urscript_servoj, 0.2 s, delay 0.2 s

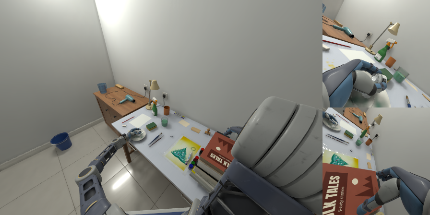R joints 40 0 -14 125 47 42 -86, 496 -381 347, 0 0 -100, 100 0 0, 81, tips 13 -10 103, 18 89 104, 3 90 105, -11 90 102. L joints 51 116 85 59 0 34 -29, 868 164 55, 16 -98 -8, -99 -16 0, 21, tips 13 -23 104, 20 -56 106, 5 -57 105, -8 -36 47. Torso joints 535. Camera 151 -4 795, 83 -4 -56, -5 -100 0
servoj([0.6925, -0.0044, -0.2485, 2.1754, 0.8122, 0.7322, -1.4975]) # right
rq_move(0) # right
set_thumb([0.013, -0.010, 0.103]) # right
set_index([0.018, 0.089, 0.104]) # right
set_middle([0.003, 0.090, 0.105]) # right
set_ring([-0.011, 0.090, 0.102]) # right
servoj([0.8954, 2.0228, 1.4783, 1.0347, -0.0009, 0.5918, -0.5045]) # left
rq_move(189) # left
set_thumb([0.013, -0.023, 0.104]) # left
set_index([0.020, -0.056, 0.106]) # left
set_middle([0.005, -0.057, 0.105]) # left
set_ring([-0.008, -0.036, 0.047]) # left
set_torso([0.535])

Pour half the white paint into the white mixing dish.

rq_move(235) # left
set_thumb([0.014, -0.034, 0.101]) # left
set_index([0.019, -0.050, 0.104]) # left
set_middle([0.005, -0.051, 0.103]) # left
set_ring([-0.008, -0.035, 0.047]) # left
